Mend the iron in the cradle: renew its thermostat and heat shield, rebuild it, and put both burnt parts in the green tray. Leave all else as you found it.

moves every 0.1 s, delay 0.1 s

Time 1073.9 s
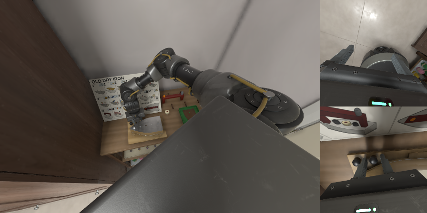C555 R462679341500600500594500534035e509575361 L432763139500600500468500595110e442644182 E460555

hold
hold
hold
R500499500500500500495
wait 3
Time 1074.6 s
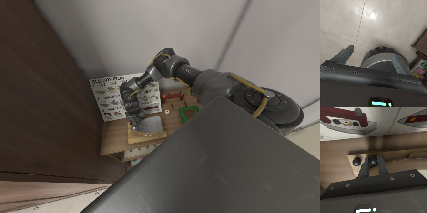C555 R462678341500600500594500534022e509575361 L432763139500600500468500595110e442644181 E460555

R500492500
R500482499e499485504
R502468497
R504460493500499499500 L500500500
R505463490500494499500
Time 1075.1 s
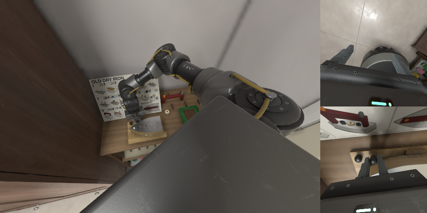C555 R463670340499600500594500534022e510567363 L432763139500600500468500595110e442644182 E460555

R505473489500487499500
R505483491499473500500
R504489493499461500500
R503492494500452500500
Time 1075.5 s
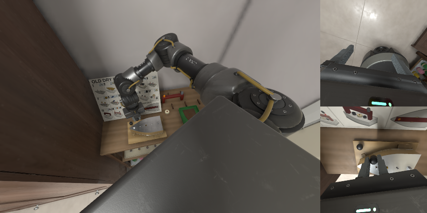C555 R464660337500600500583500556022e510561364 L432763139500600500468500595110e442644182 E460555

R503494493500449500500e494484499
R503494493500448500500
R504495493500449500500
R504495493500449500500
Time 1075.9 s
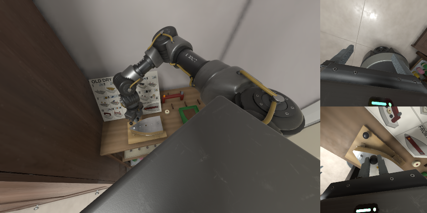C555 R466657334500600500528500596022e508555364 L432763139500600500468500595110e442644182 E460555

R503496494500449500500
R504497494499448500500
R504498494499449500500
R503498493500448500500e492489498
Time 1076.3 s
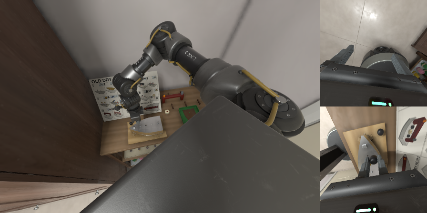C555 R467656332500600500459500591022e507552363 L431763139500600500468500595110e442644182 E460555

R503499494500449500500e491489496
R502500494500448500500
R502500495500449500500
R503501496500449500500
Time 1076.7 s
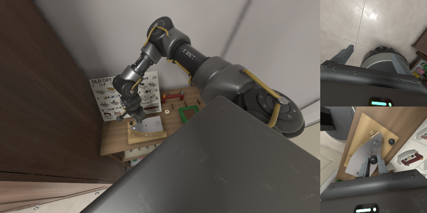C555 R468656329500600500410500544022e504549362 L432763139500600500468500595110e442644182 E460555

R503502496500448500500
R502503496500451500500
R501503497500455500500e493495496
R501505498500468500500
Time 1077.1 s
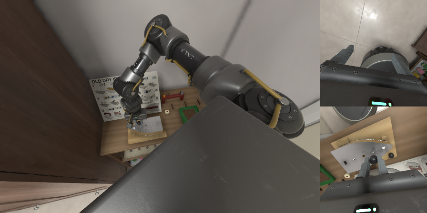C555 R469657328500600500403500477022e501547361 L431763139500600500468500595110e442644182 E460555

R501508499499481500500
R501510499
R500510500500498500500
R500507500
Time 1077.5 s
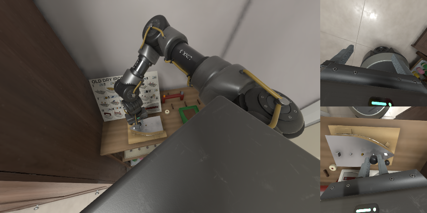C555 R469660327500600499411500454022e501549360 L431763139500600500468500595110e442644182 E460555

hold
hold
hold
hold
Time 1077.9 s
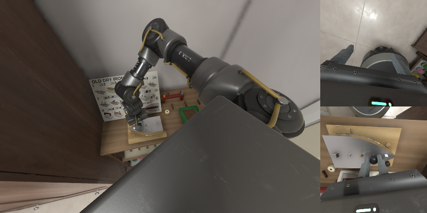C555 R469661327500600500411500454022e500550360 L431763139500600500468500595110e442644182 E460555

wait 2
R500500500
R500501500500501500500
R500503500
R500504500
R500505500
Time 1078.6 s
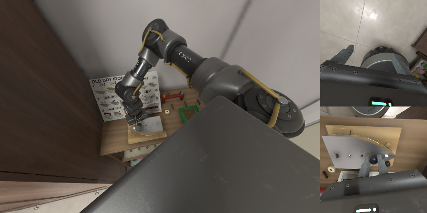C555 R469662327500600500411500455022e500551360 L431763139500600500468500595110e442644182 E460555

R500505500
R500505500
R500505500
R500506500
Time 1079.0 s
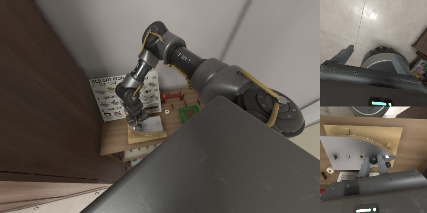C555 R469664327500600500411500455022e500552360 L431763139500600500468500595110e442644182 E460555

R500506500
R500500500
hold
hold
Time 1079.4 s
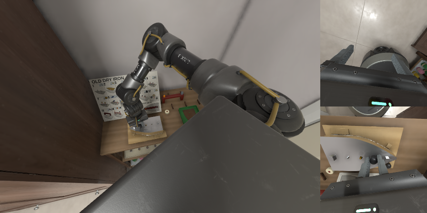C555 R469665327500600500411500455022e500553360 L431763139500600500468500595110e442644182 E460555

hold
hold
hold
R500500500500504500500
R500500500500525501500
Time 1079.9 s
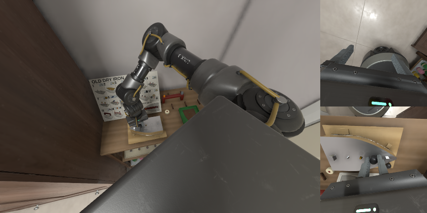C555 R469665327500600500410500457022e500553360 L431763139500600500468500595110e442644182 E460555

R500500500500548501500
R500500500500561501500
R499500500500564500500
R499500500500565500500e506511502
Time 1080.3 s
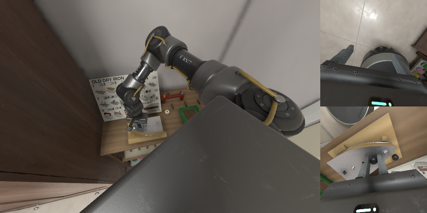C555 R469665327500600500404500527022e503557361 L431763139500600500468500595110e442644182 E460555

R499500500500565501500
R499500500500565500500
R499500500500564500500e506510502
R499500501500565500500
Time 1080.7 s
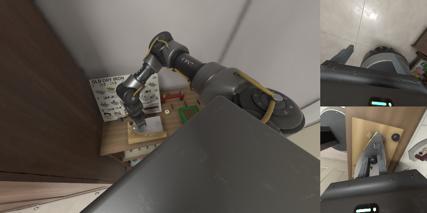C555 R469665327500600500460500592022e506562362 L431763139500600500468500595110e442644181 E460555

R499500501500565501500
R499500501500565500500
R499500501500565500500e505508501
R499500501500565500500
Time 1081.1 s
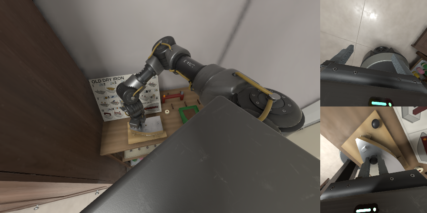C555 R469665327500600500545500589022e508566363 L431763139500600500468500595110e442644182 E460555

R499500502500565500500
R499500502500565500500
R500500502500565500500e505509500
R500500501500565500500
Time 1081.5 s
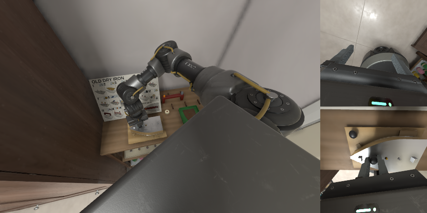C555 R469665327500600500598500522022e511570363 L431763139500600500468500595110e442644182 E460555

R500500501500565500500e500499500
R500500501500565500500e499498500
R501500501500565500500
R501500501500564500500e500500500
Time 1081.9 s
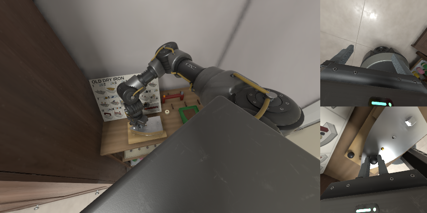C555 R469665327500600500579500438022e511571363 L432763139500600500468500595110e442644182 E460555

R501500501500564500500e498496500
R501500501500565500500
R501500500500565500500e501503500
R501500500499565500500e499497500
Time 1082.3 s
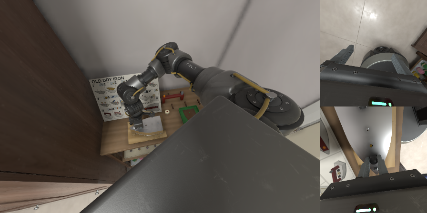C555 R469665327499600500503500400022e511571363 L432763139500600500468500595110e442644182 E460555

R501500500499557500510
R501500500500516500500
R501500500500471500500e497494500
R500500500500443500500
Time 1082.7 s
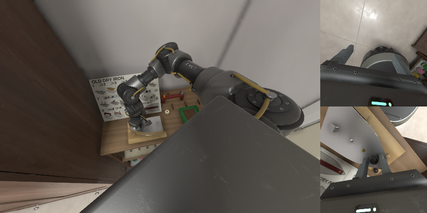C555 R469665327499600500476500403032e510569363 L431763139500600500468500595110e442644182 E460555

R500500500500436500500
R500500500500435500500e494490499
R500500500500435500500
R500500500500435500500
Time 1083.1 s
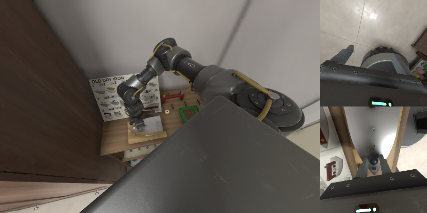C555 R469665327500600500559500419032e509565363 L431763139500600500468500595110e442644182 E460555

R499500501500436500500e492488498
R499500501501436500500
R499499500501435500500
R500500499500435500500
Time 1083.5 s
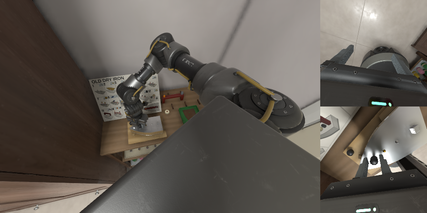C555 R469665327500600500600500493032e506561362 L432763139500600500468500595110e442644182 E460555

R500500500500436500500e494490498
R500500500500436500500
R500500500500435500500
R500500500500436500500e499497500
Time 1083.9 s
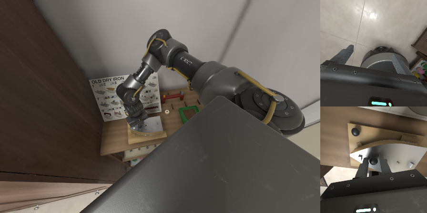C555 R469665327500600500569500572032e503558361 L431763139500600500468500595110e442644181 E460555

R500499500500436501500
R501500500500436500500e502502501
R500500500500435500500
R500500499500435500500e499501499
